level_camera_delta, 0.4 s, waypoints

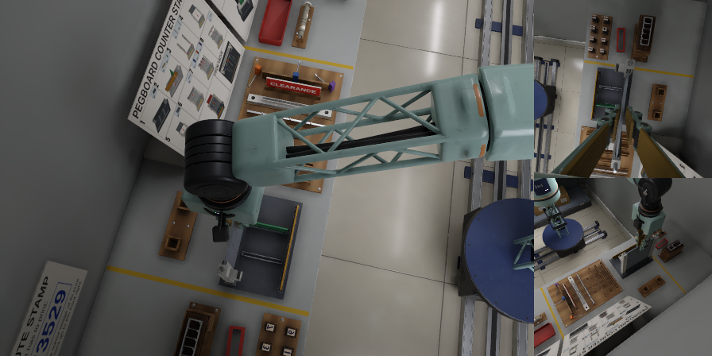R -66 854 197, 0 100 0, -98 0 22, 14. Camera 1096, 0 95 32, 100 0 0

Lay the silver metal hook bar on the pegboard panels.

R503458509500504500500
